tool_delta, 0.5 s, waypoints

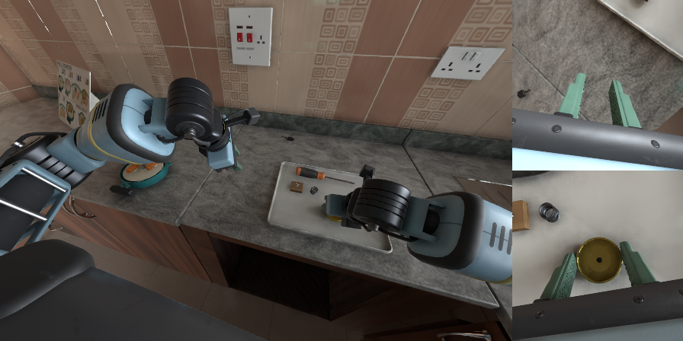R 232 418 284, 9 85 52, 98 0 -17, 57. L -53 292 355, 23 86 46, 16 43 -89, 32. Base. Head 17 43. Camera 444, 0 68 73, 100 0 0

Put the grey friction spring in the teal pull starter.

R534524435496499505490 L587518547482513494500 B500500500 E501500
